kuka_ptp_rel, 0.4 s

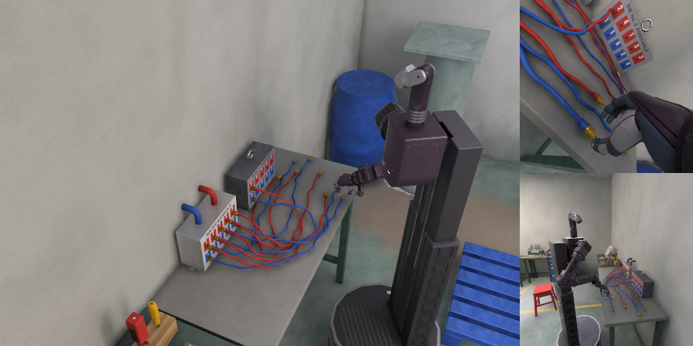R joints -49 9 2 130 -34 -61 45, 180 -289 48, -12 -29 -95, 84 -53 6, 34, tips 13 16 105, 20 63 106, 5 63 105, -9 34 55, -18 33 50. Torso joints 815. Base. Camera 683 1366 1508, -6 -78 -62, -99 10 -3

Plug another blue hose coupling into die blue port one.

PTP_REL {A1 2.40, A2 4.84, A3 -4.80, A4 -6.32, A5 -2.74, A6 -0.49, A7 8.57}
